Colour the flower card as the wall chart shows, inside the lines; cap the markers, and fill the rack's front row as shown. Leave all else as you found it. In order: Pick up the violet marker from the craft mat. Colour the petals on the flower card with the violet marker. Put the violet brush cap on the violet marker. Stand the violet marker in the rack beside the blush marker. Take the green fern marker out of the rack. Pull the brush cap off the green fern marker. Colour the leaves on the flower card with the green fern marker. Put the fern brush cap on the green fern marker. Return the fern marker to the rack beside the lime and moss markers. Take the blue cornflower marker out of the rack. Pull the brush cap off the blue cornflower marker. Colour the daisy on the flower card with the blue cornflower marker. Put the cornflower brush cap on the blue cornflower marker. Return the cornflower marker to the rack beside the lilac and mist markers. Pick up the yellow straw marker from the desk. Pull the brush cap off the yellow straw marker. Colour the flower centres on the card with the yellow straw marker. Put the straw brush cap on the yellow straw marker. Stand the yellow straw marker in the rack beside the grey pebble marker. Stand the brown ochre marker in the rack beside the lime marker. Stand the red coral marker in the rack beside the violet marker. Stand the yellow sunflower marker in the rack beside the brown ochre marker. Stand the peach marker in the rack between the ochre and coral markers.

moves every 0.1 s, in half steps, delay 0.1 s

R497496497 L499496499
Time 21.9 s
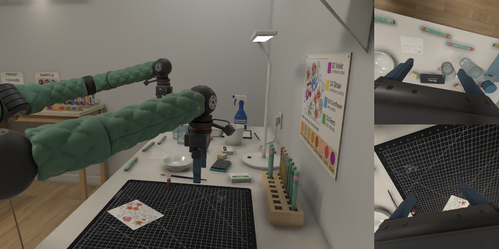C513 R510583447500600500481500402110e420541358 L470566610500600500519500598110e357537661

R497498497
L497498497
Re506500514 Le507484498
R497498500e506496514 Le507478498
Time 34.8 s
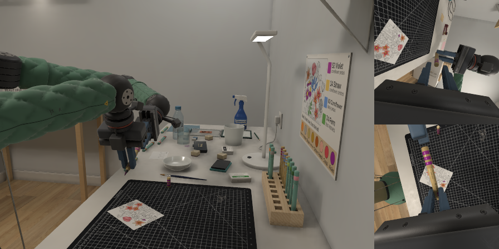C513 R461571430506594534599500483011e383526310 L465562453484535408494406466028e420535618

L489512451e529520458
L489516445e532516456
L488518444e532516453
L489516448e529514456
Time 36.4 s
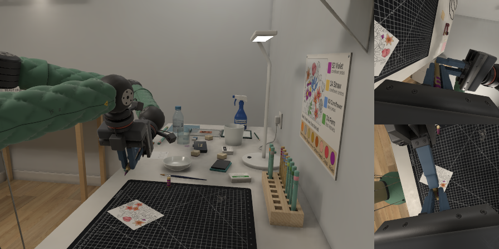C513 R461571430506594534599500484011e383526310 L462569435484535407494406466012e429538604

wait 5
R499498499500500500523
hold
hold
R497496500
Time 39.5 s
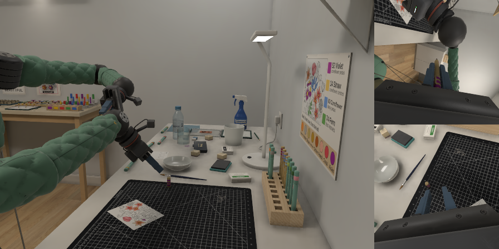C513 R478594482563575521535496406028e406559350 L424547495485535407494406466012e372520656

R518534545513518490500 L478488526
R515528525507510493500 L487492510
R509518508e505512521
R501506501
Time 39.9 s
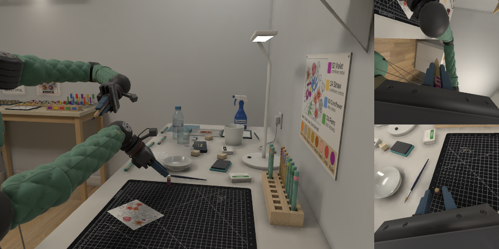C513 R482600489568570519526500404028e406567358 L422546499484535408494406466012e367518658

R497498500500500500500
R497498500
hold
hold
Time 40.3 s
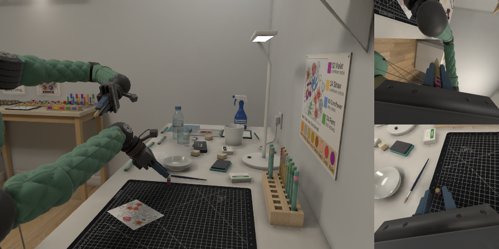C513 R482601489568570519526500404028e407567359 L422546499484535408494406466012e367518658

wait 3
R497496497
hold
L497498497
R499496499
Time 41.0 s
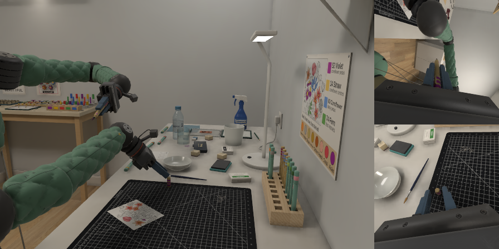C513 R482601489568571519526500404028e407567358 L422546499484535408494406466012e367518658

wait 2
R500500500
R503504500
R504510499
R507516498
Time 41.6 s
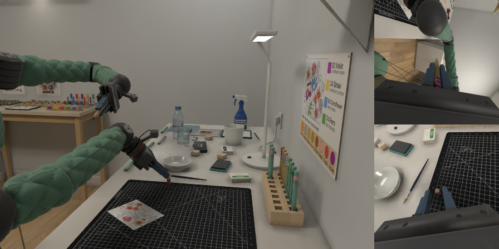C513 R482601489568571519526500404028e407567359 L422546499484535408494406466012e367518658

R508520500
R510520501
R507518501
R506516500
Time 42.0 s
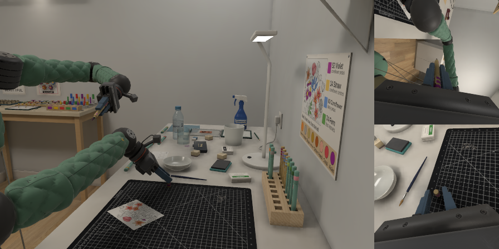C513 R485607489568571519526500404028e406570360 L422546499484535408494406466012e367518658

R503510500
R500506500
hold
R499498499
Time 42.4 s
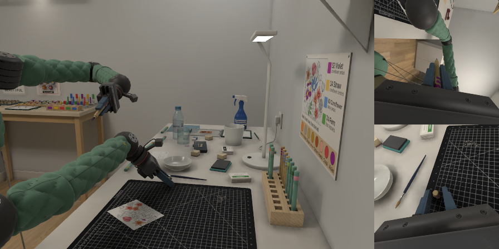C513 R486609490568571519526500404028e405571361 L422546499484535408494406466012e367518658

R499496499500500500472
R499496499
hold
hold
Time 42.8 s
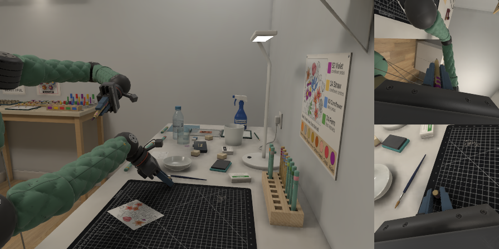C513 R486609490568571519526500404014e405571361 L422546499484535408494406466012e367518658

hold
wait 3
R499490499e506492506
R497482497e507488504
R496472490e504486496
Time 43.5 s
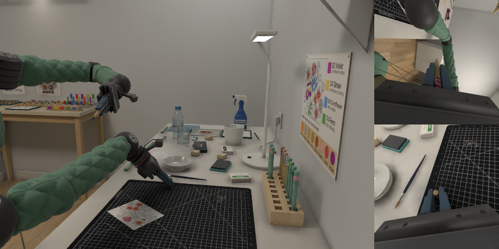C513 R486609490568571519526500404013e406570361 L422546499484535408494406466012e367518658

R490468479 L497498497
R479468458 L503504489506498500500
R469476434 L509512476513500498500
R462488410e460488420 L518524459524500495500
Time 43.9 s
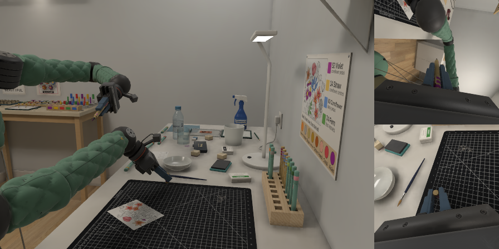C513 R484603485568571518526500403013e405567355 L422547498485536408495407464012e368518657

R456496396e449486409 L527536443534500494500
R451498392e440488406 L537546430541500492500
R450498391e433488408 L541552423547500492500
R450498391e426486409 L541554420549498492500
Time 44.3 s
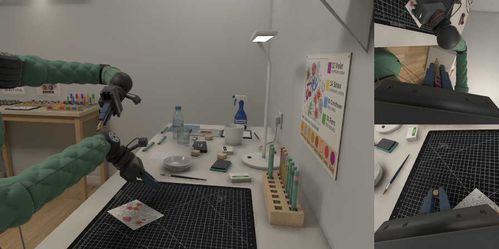C513 R473602461568570519526500404013e389564330 L429557484486560421490420441012e396521642

R451496392e424480412 L542552421549498489500
R449496389e416474411 L542554421552500489500
R449498389e412472415 L542552421551500491500
R451498392e410470421 L544550423551498491500e616472348
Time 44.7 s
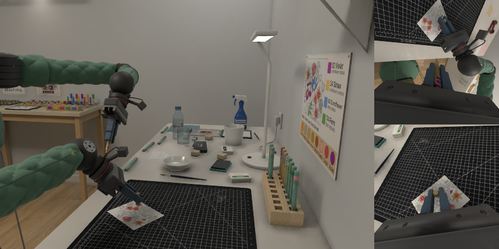C513 R464602440568571519526500403013e375560314 L438567470490583445486444418012e418518623

R450498391e402466422 L544550423551500491500e609470335
R450498391e398464430 L541548426548500491500e591472337
R450498391e394460434 L538548431545500491500e575480339
R454496403e406458445 L530542449537500494500e551490369
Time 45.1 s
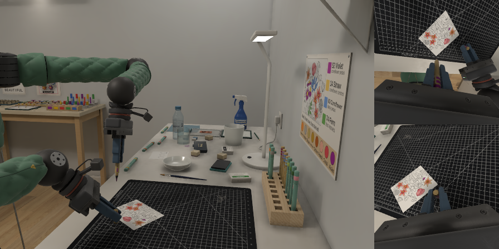C513 R454602416568570519526500404013e353552297 L448579453496598479484478404012e441511590

R462496416 L521538464527500495500e535500400
R472498440 L512528481514500497500e520508439
R481498462 L504516493506500497500e509510467
R490498485 L500508500e505512486
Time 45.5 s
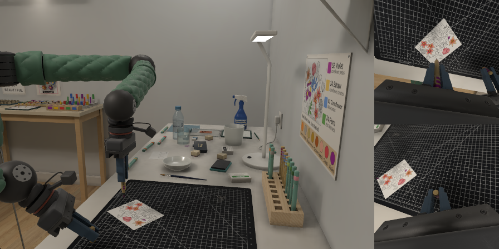C513 R445602396568570519526500404013e333543286 L454588444500600500484500401012e449510568

R497496497 L499500501500500500500e503508491
Le501506493
hold
hold
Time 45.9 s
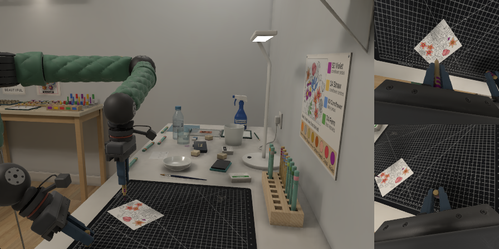C513 R445602395568571519526500404013e332542286 L454588443500600500484500401012e449510567

hold
hold
hold
R499498504 L499498504
R499498507 L500498508
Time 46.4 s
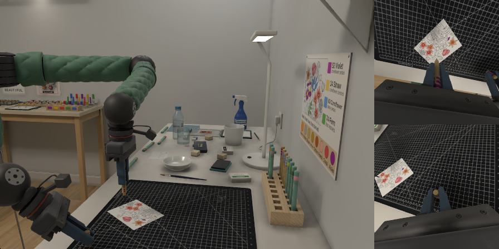C513 R445602395568571519526500404013e332542286 L454588443500600500484500401012e449510567

hold
hold
hold
R499498507506504503500 L508498497
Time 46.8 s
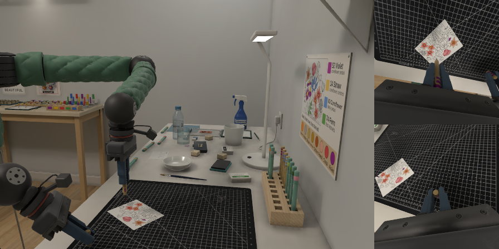C513 R445602395568571519526500404013e332543286 L454589444500600500484500401012e449510568

R499498513513508504500 L520500494
R500498520524514507500 L532504490
R499496527534520511500 L542506485
R498498534543526516500 L544510484e508508472
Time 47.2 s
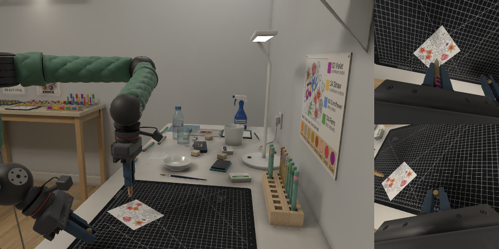C513 R445602399566571524515518403013e333546287 L461590441500600500484501401012e449511565

R499498538548530519500 L538512487
R498498540548532522500e513526513 L524510493
R498496540550532523500 L513506498
R498498540549530525500
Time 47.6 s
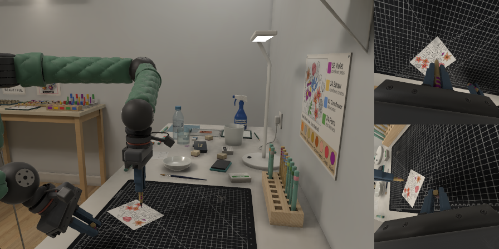C513 R445602406563571533492548413013e334550289 L467592439500600501484501401012e450512562

R496500541549530527500 L499500501
R496498541546530527500
R498498540547530529500
R498496540546530530500
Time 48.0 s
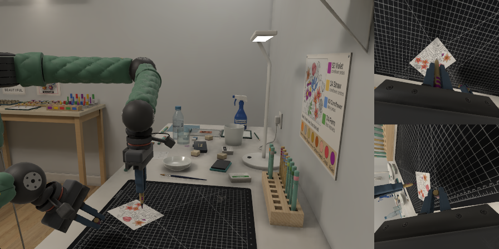C513 R444603415556568546458572445013e335559292 L467593439500600500484500401012e450512562

R498496540543530533500e516530518
R496498541543528536500e517530520
R498498542543528536500e514534520
R498498540542528537500e513536521
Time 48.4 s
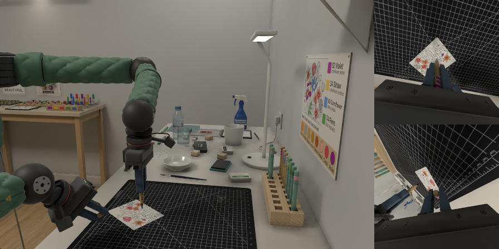C513 R444603424550566557430569481013e337565296 L467593439500600500484500401012e450512562

R496496538540528539500e513536524
R496498538540528542500e513536524
R498498540538526542500e515536525
R498496540536526543500e517534525
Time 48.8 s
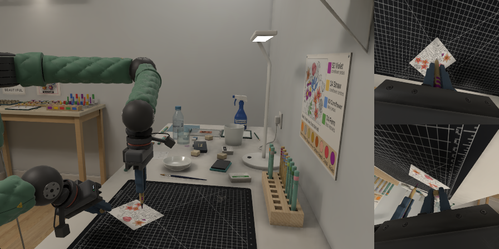C513 R444603432543562566412545515013e339573300 L467593439500600500484500401012e450512562

R498498540535526545500
R499502541530522540500
R501506540527518535500
R502514538519514527500
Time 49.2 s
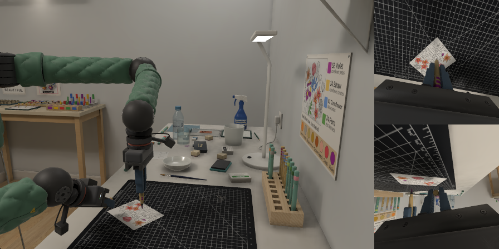C513 R444603439537558573408514536013e341578304 L467593439500600500484500401012e450512562

R505516532512508517500
R506514525506504508500
R505512515
R502504510
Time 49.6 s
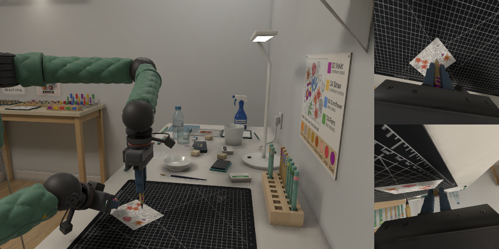C513 R446607445534556576409500542013e343585309 L467593439500600500484500401012e450512562

hold
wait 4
R499498501
R497498500
hold
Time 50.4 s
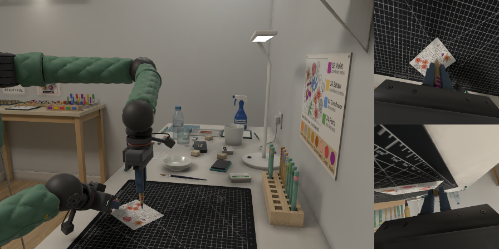C513 R446608446535556575409500542013e344585310 L467593439500600500484500401012e450512562

hold
hold
R500502503 L497502506
R500508503 L494508509
R499512501 L495512511
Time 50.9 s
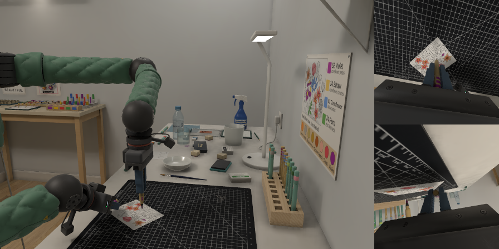C513 R446609445535556576409500542013e343586310 L467594440500600500484500401012e450512562

R499512501 L493512513
R499508501 L493512513
R499504501 L495508511
L496504507
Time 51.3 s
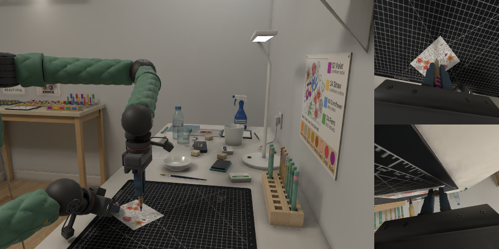C513 R446610445535555576409500542013e343586310 L466597442500600500484500401012e450514564

hold
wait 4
L500498503
L500500503
L500502503
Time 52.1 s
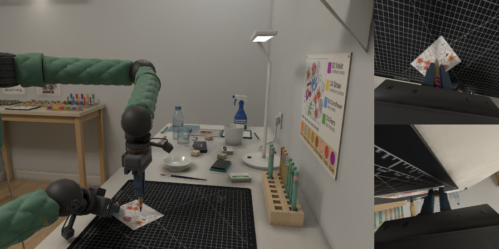C513 R446610445535555576409500542013e343587310 L466597442500600500484500401012e450514564

L499502501
L499502501
hold
L499500501
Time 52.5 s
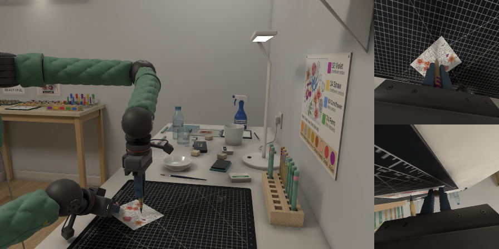C513 R446610445535555576409500542013e343586310 L466598442500600500484500401012e450515564

hold
hold
hold
hold
hold
L499500501
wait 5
L497498500
hold
L500498497
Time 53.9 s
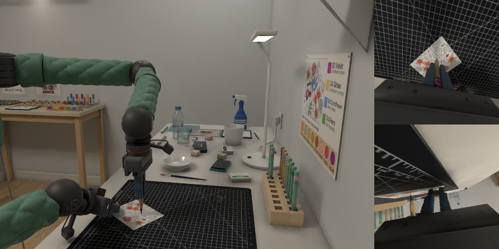C513 R446610445535555576409500542013e343587310 L466599442500600501484501401012e450515564

L503498497
L504498496
L504498499
L504498499
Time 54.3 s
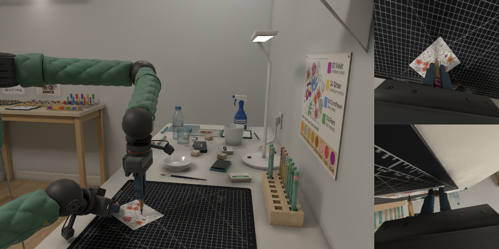C513 R446610445535555576409500542013e343587310 L466599441500600500484500401012e450515563

L501498499
L501498496
L503498497
L504498499
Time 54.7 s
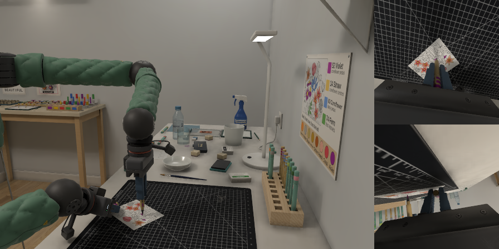C513 R446610445535555576409500542013e343587310 L467599440500600500484501401012e450515562

hold
L500498503
L499498504
L499498507
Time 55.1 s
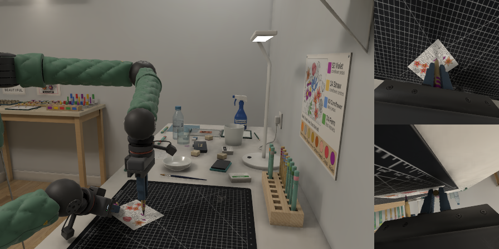C513 R446610445535555576409500542013e343587310 L468599440500600500484500401012e450516562

L499498507
L499498507
L499498507
L494498506
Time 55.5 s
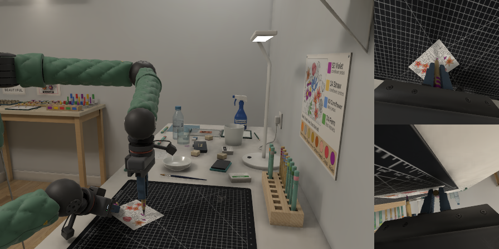C513 R446610445535555576409500542013e343587310 L468599441500600500484500401012e450516563

hold
L494498503
L494498503
L493498504
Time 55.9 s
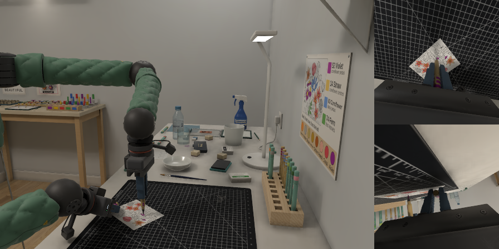C513 R446610445535555576409500542013e343586310 L467599441501600500484500401012e450516563

L494498506
L493498507
L493498507
L494498503
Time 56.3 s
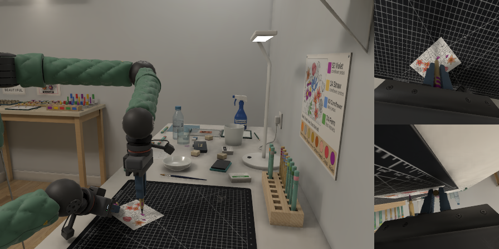C513 R446610445535555576409500542013e343586310 L466599442501600500484500401012e449516565

L496498501
hold
hold
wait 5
L497498500
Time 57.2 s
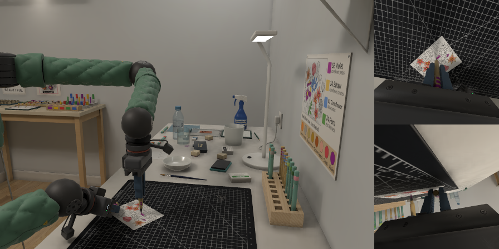C513 R446610445535555576409500542013e343586310 L466599442501600500484500401012e449516565

hold
hold
hold
L500500500
L500500497
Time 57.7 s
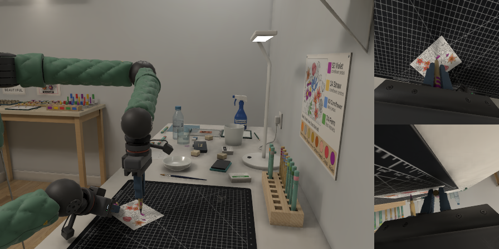C513 R446610445535555576409500542013e343586310 L466599442500600500484501401012e450516564

L500500497
L503500500
L504500499
L507500496
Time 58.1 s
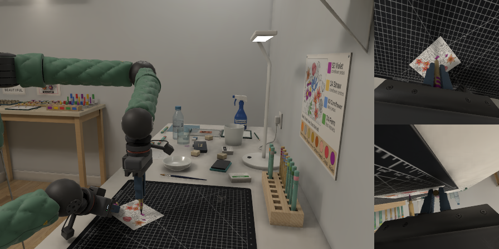C513 R446610445535555576409500542013e343587310 L466599441500600500484500401012e450516563

L507500493
L507500493
L504500499
L500500506
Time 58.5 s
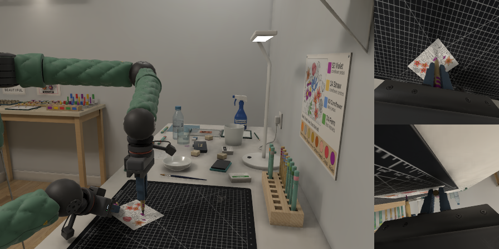C513 R446610445535555576409500542013e343587310 L468599440500600501484501401012e450516562

hold
L500500506
L500500506
hold
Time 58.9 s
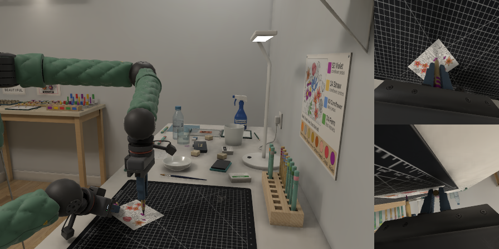C513 R446610445535555576409500542013e343587310 L468599440500600500484500401012e450516563

L497500506
L499500507
L499500504
L496500501
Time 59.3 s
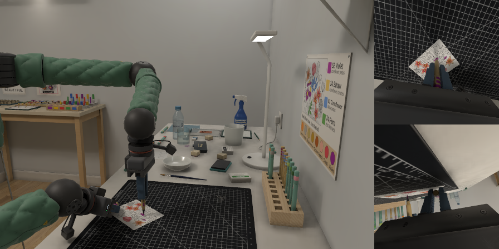C513 R446610445535555576409500542013e343587310 L468599441500600500484500401012e450516563

Le503500489
Re509496503 L494500503
L493500504
L493500507
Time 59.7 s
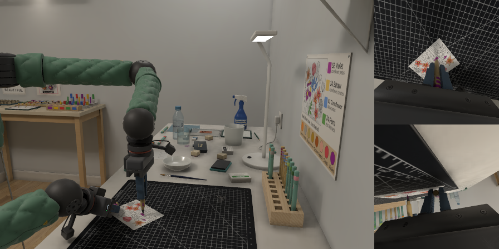C513 R446610445535555576409500542013e343586310 L467599441501600500484500401012e450515563

L494500509
hold
hold
L497500503
L496500504
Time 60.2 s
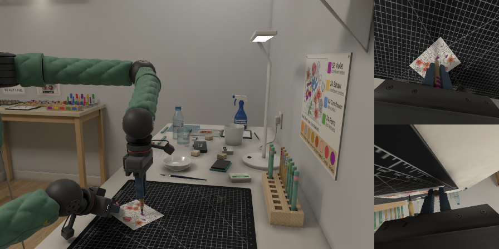C513 R446610445535555576409500542013e343586310 L466599442501600500484500401012e450515564

L493500507
L492500506
hold
L496500499
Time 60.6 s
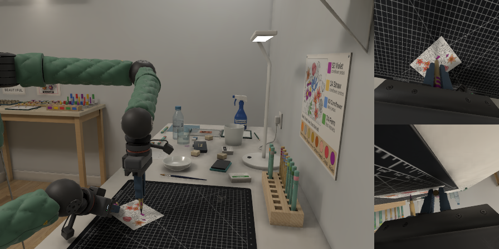C513 R446610445535555576409500542013e343586310 L466599442501600500484500401012e450515564

L497500494
hold
L500500500499500501500
L503500500
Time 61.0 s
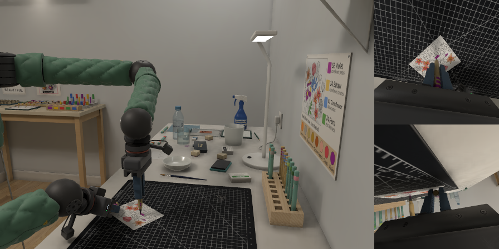C513 R446610445535555576409500542013e343586310 L465599441500600501484501401012e450515563

L503500500
L504500499
L506500497
hold
